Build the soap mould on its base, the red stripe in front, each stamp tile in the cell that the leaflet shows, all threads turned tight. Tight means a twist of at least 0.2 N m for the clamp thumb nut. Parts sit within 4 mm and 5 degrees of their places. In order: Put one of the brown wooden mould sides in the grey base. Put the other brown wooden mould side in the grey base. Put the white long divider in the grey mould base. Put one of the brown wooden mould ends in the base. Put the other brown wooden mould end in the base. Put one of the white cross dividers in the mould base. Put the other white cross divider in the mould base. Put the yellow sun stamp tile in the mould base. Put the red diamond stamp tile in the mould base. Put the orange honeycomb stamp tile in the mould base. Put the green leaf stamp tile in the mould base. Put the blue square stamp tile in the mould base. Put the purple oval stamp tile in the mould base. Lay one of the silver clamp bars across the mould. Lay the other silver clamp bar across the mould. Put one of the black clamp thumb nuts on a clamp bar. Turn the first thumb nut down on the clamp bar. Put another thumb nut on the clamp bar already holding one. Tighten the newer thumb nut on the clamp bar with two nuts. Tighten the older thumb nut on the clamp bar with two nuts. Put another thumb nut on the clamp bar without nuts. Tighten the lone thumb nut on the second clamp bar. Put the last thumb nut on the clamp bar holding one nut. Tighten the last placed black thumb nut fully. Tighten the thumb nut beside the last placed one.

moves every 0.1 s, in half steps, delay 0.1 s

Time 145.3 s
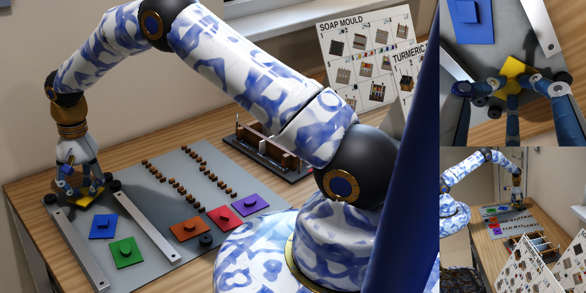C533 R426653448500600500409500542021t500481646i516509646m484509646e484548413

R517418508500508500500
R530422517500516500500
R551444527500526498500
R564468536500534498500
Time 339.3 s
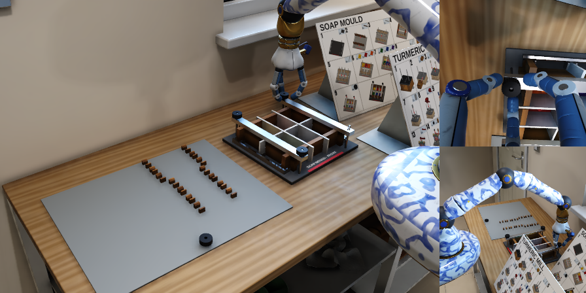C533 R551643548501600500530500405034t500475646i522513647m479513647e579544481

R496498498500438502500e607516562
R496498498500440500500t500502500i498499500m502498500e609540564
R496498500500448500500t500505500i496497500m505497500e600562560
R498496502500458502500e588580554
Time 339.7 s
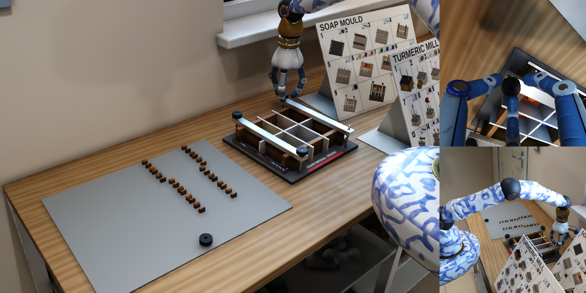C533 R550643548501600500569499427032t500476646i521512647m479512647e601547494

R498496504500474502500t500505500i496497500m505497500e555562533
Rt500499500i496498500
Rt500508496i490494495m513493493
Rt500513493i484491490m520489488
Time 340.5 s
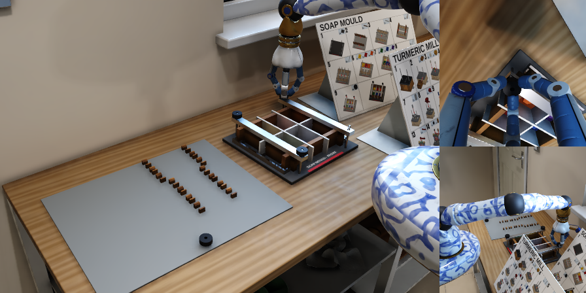C533 R550642549500600501576500435020t500482645i515508645m483510647e613558501

R500500500500592502500t500516492i479489487m523484485e495488494
R500498500502606502500t500518491i476488485m525483483
R500498500500608500500t500519489i474487482m526481480
R500500500500610500500i474488483m526482481e485486493
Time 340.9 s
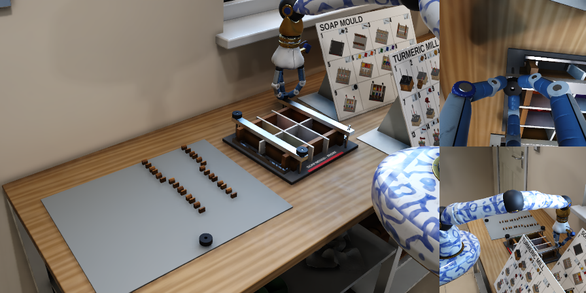C533 R550642549500600501518501402020t500482645i516508645m485511646e611556500

R500498500500610500500t500519490m525482482
R500498500500610500500
R500498502500610502500
R500498502500608502500e489488493
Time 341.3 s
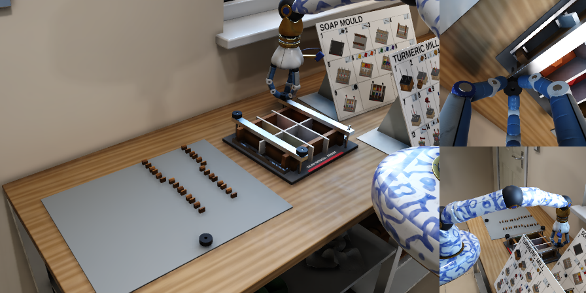C533 R550642548500600501442501418019t500483645i516508645m485511646e608552499

R500498502500608500500
R500498502500610500500
R500498502500610500500i473489483m524481482
R500498502500610502500e485490491
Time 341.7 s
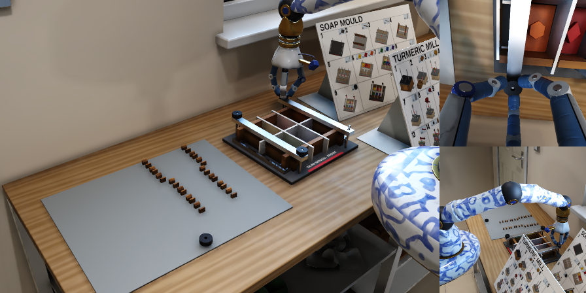C533 R550642548500600501401500484019t500483645i516508645m485511646e605550497

R500498502500610500500
R500498502500610500500
R500498502502608500500
R502498502502608500500
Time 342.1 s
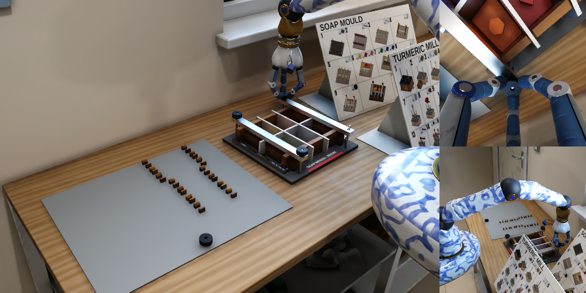C533 R550642548500600500420500560019t500482645i516508645m484510646e601547494

R502498502500610502500e485490491
R502498502500610502500
R502498502500610500500i474490484m524482483
R502498502500610500500
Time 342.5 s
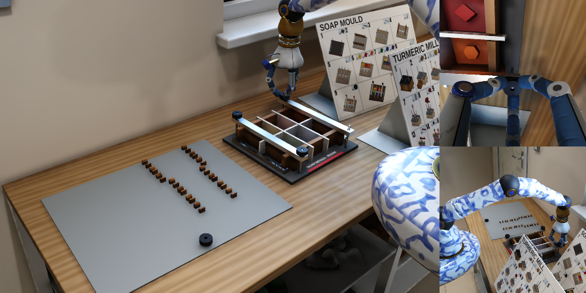C533 R550642548500600501486499599019t500482645i515508645m484510646e597545492

R502498502502608500500
R502498500502608500500e483492488
R502498500500610500500
R502498500500610500500
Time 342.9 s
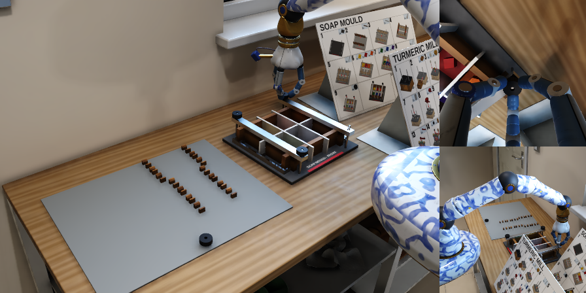C533 R550642549500600501561499579020t500482645i515508645m484510646e593544489

R502498500500610500500
R502498500500608500500
R502498500502608500500
R502498498502610500500t501519490i476490485
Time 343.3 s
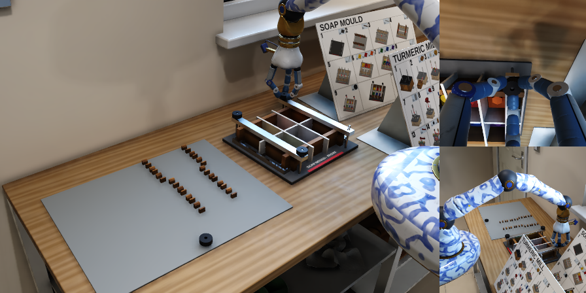C533 R550642549500600500599500512020t500482645i515508645m484510646e588543487

R502498498500610500500e483498488
R500498500500610500500m524484484
R500498500500606500500
R500498498500590500500e472504483
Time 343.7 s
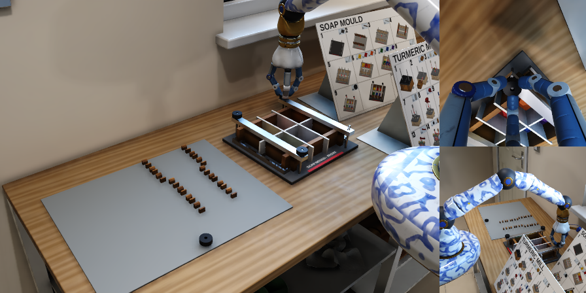C533 R550642549500600501578500437020t500482645i515509645m483510647e584543484

R502500498500572500500e455510472
R502502498500562498500
R502502498500556498500t500512494i484493491m516489490
R502502500500548500500t500503499i496498499m504497499
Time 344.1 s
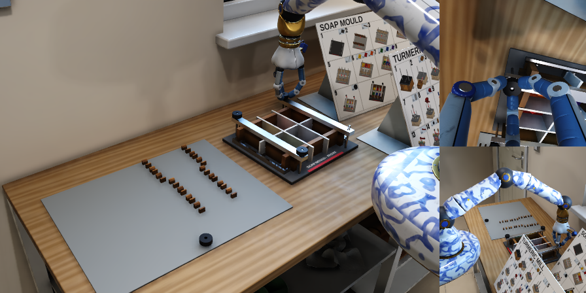C533 R550642549500600500535500406020t500482645i514509645m483510647e574546478

R500500500502538500500t500499500i501500500m500501500e417592452
R498500500t500499500i501501500m500501500e446570467
Rt500498499i502501499m499500499
R500502500500500500500i501501499m498501499
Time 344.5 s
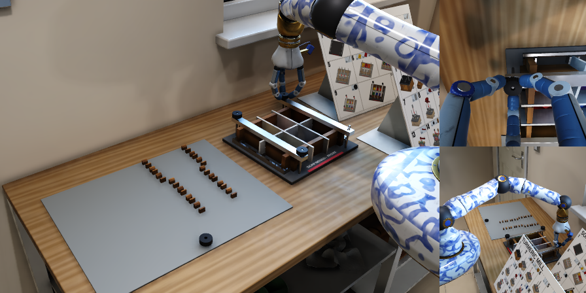C533 R550642549500600501514501401024t500480646i518509646m482511647e559561469

Rt500497500i502502500m497501500
hold
R502496498t500499500
R502482498500498500500t500499501i501501500m498501500
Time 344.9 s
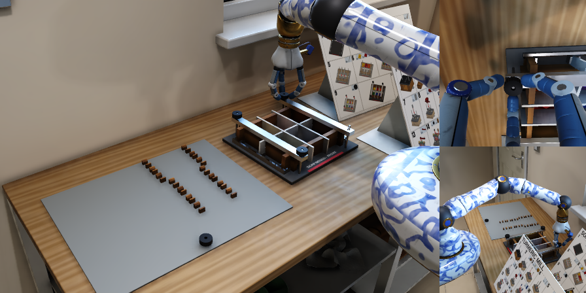C533 R550642549500600501514501401029t500477645i519511646m479512647e558562469

R497470488500494500500t500498501i502501501
R485468465500484500500
R474474438500472500500
R465486415500460500500t500499500
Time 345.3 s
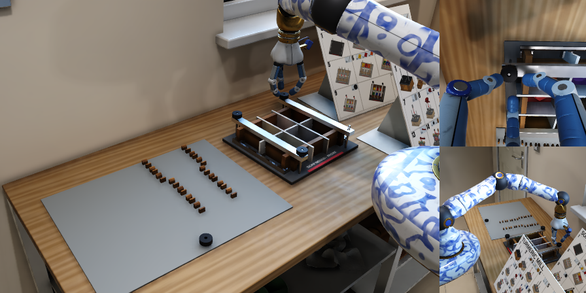C533 R548637544500600501522502402033t500476646i521512646m478513647e557558465

R460494403498454500500e474464416
R460498399498452498500
R460500399500452498500
R458500400500452498500
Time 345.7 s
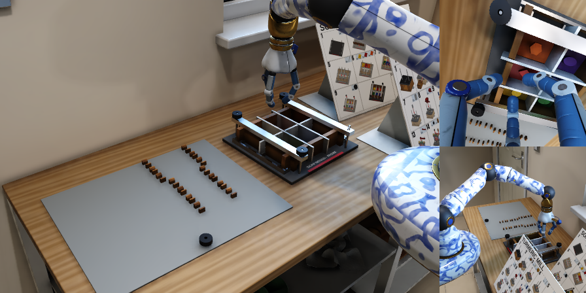C533 R540636524499600501552502415034t500475646i521512647m478513647e552549448

R458498398498454500500
R458498400498454500500
R460500397500452500500e504476423
R458500398500452498500
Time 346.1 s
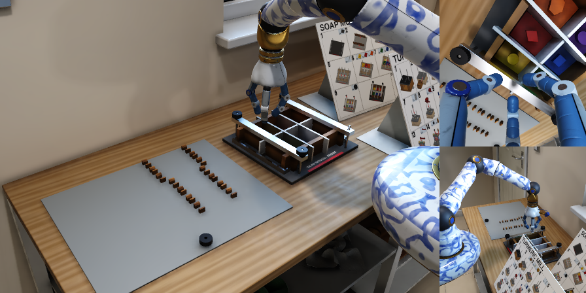C533 R531636502498600501578502437034t500475646i521512647m478513647e552541432

R458500400500452498500
R460500399498452500500
R460500399498454500500
R460498399500454500500
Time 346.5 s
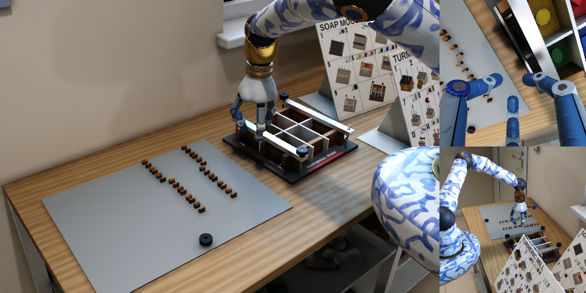C533 R522636481498600501595502468034t500475646i521512647m478513647e554537417

R458498400500452500500e516488442
R458500398500452500500e517492446
R458502400500452500500e515494452
R460504399498452500500e516496456
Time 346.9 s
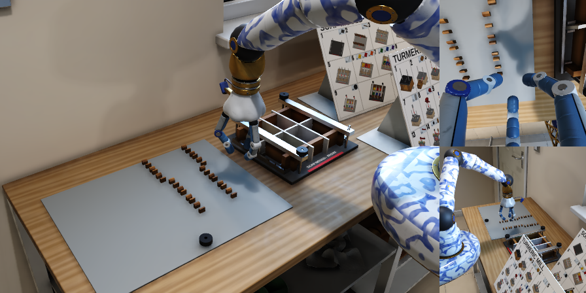C533 R513636460498600501600502502034t500475646i521512647m478513647e558534404

R460508399498454500500
R458518402500454502500
R460526403500454502500
R462534405500456502500
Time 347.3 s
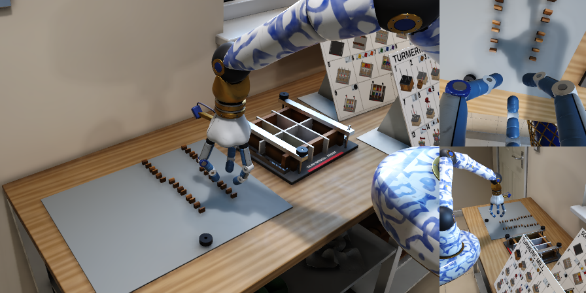C533 R505639439498600501593502536034t500475646i521512647m478513647e561534396

R463538409500458500500
R466540419500462500500
R473538432500468502500
R481528452498478502500
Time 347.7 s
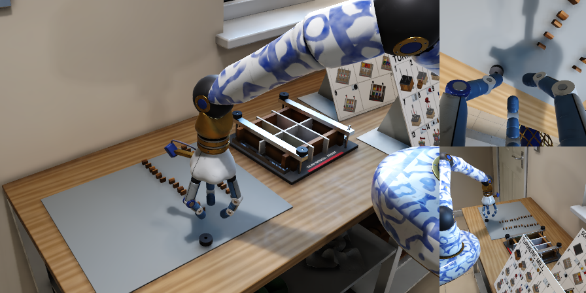C533 R498646422498600501580501560034t500475646i521512647m478513647e560539389

R487518469498486502500
Re499510492
hold
R500498500500500500500
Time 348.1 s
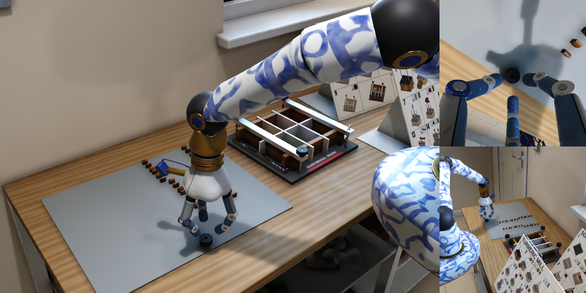C533 R495650415497600500573502569034t500475646i521512647m478513647e559543387

hold
R500500500
R500504500
R500512500
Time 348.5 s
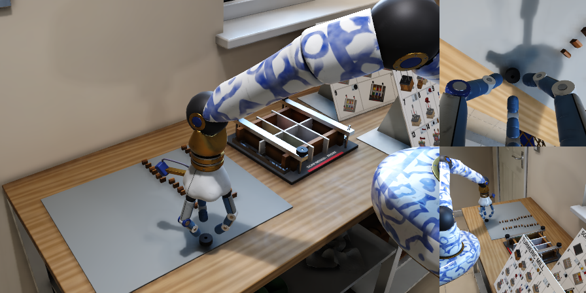C533 R495650415497600500573502569034t500475646i521512647m478513647e559543387

R500522498
R500526500
R500526500
R500526500
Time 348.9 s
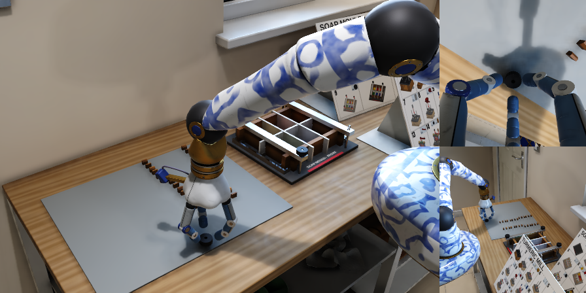C533 R495654415497600500573502569034t500475646i521512647m478513647e558545387

R500522500
R500516502
hold
R500502500
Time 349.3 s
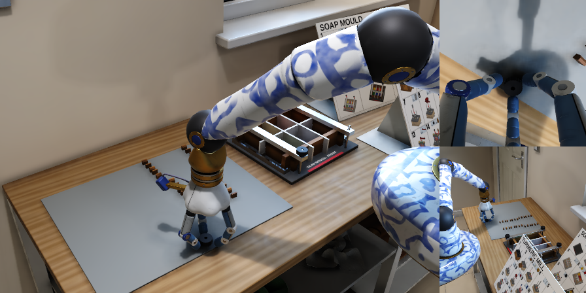C533 R495659415497600500573502569034t500475646i521512647m478513647e556548387

Ri499499500m501499500
Rt500504500i496498500m505497500
hold
Rt500504500i495498500m505497500
Rt500504500i496498500m504497500
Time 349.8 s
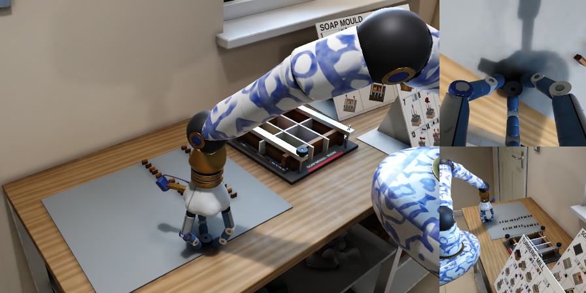C533 R495659415497600500573502569026t500478646i518510647m482511647e556548387

Rt500504501
Rt500503499i495497497m506497497
Rt500507496i489493494m512493493
Rt500510494i486492492m515492491
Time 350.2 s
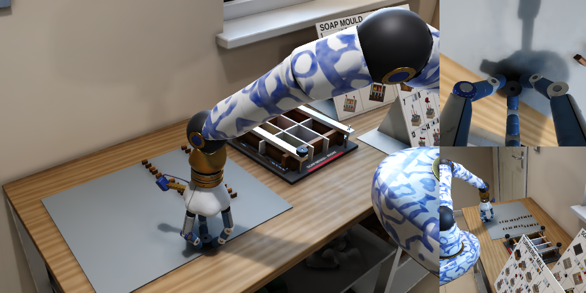C533 R495659415497600500573502569022t500480647i516509647m483509647e556548387

Rt500511494i485492492m515492492
Rt500511495i484492492m515492492
Rt500511495i484492491
hold
